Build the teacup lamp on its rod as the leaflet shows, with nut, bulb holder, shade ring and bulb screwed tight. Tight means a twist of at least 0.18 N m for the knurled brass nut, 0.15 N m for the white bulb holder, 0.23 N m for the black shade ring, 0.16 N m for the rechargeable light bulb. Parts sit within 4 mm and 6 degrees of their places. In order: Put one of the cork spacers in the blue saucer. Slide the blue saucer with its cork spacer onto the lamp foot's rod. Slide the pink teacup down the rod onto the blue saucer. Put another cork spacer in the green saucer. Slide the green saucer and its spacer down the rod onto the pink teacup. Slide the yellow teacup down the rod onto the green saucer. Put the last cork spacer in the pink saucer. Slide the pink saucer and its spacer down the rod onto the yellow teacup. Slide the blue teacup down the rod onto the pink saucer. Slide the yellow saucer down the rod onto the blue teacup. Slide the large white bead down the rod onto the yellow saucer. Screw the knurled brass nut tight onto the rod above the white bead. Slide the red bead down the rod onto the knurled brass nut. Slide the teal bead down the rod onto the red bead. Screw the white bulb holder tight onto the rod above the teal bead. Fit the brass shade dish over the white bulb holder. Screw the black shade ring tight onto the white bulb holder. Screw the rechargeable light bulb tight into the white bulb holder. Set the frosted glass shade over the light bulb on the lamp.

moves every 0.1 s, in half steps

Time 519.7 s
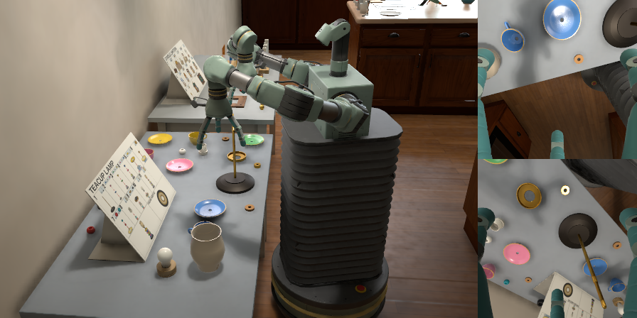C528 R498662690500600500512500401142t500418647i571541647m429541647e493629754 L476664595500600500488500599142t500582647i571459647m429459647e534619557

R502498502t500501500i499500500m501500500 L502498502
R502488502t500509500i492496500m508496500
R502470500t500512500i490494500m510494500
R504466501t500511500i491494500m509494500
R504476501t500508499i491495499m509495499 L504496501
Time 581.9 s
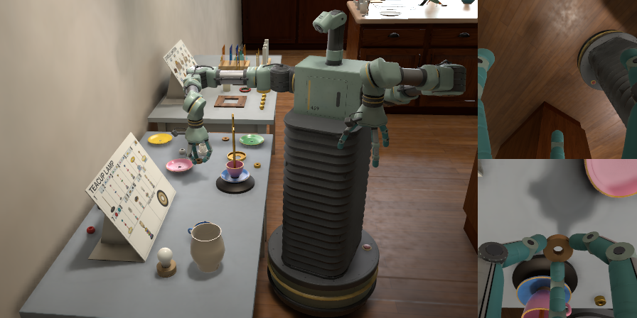C528 R448719665500600500558500581031t500478646i521512646m480512646e446654735 L589661561500600500411500546142t500582647i571459647m429459647e653615588

B488499476
R503496506 B481499464
B476499452
B471499442
B467498434
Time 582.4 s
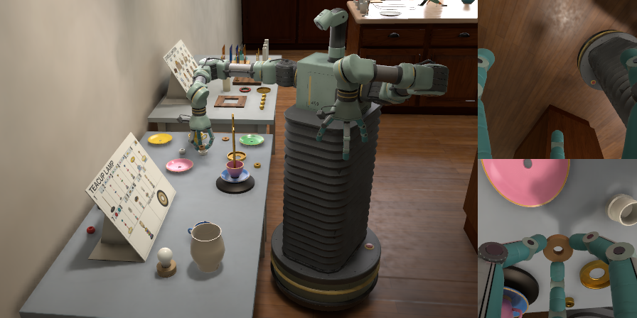C528 R449719701500600500571500570031t500478646i521512646m480512646e457654765 L571660575500600500420500560142t500582647i571459647m429459647e641615589

B463499428
B461499424
B461499423
B461499423
B462500425
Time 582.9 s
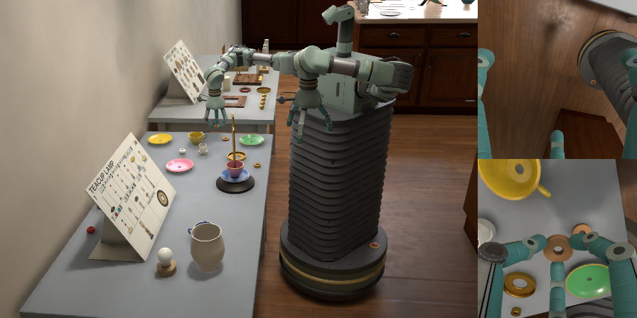C528 R464719758500600500588500547031t500478646i521512646m480512646e490654817 L546660603500600500440500580142t500582647i571459647m429459647e617615597

B465499430
B469499438
B473499447
B478499457
B484499468
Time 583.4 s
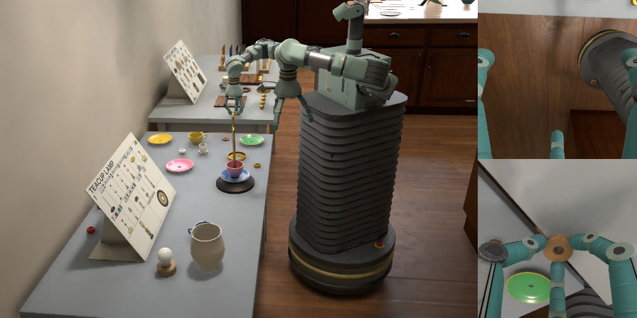C528 R485719795500600500596500529031t500478646i521512646m480512646e525654850 L533660627500600500458500591142t500582647i571459647m429459647e601615608

B491499481
hold
hold
Ri490493496m509494496
hold
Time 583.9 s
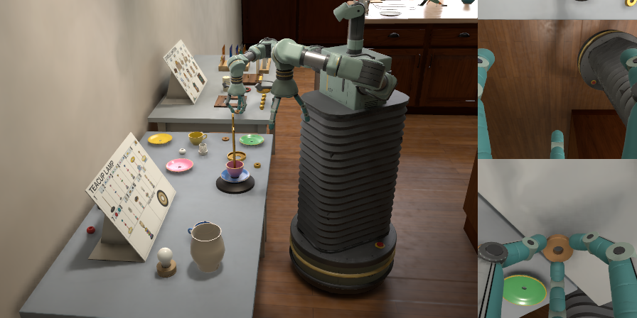C528 R487719798500600500596500527031t500478646i521512646m479512646e530654854 L531661629500600500460500591142t500582647i571459647m429459647e598615610

hold
hold
hold
hold
R508502478
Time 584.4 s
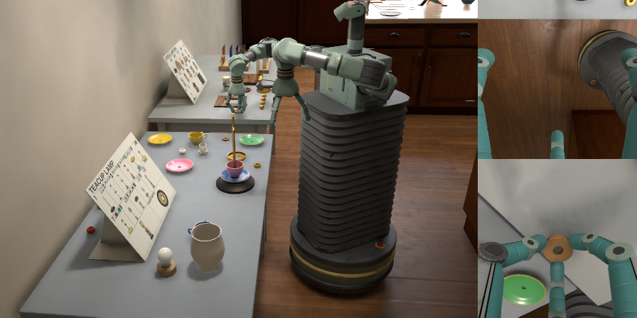C528 R487719798500600500596500527031t500477646i521512646m479512646e530654854 L532660629500600500460500591142t500582647i571459647m429459647e599615610

R519506456
R527510434
R531514421
R534518405
R538520392
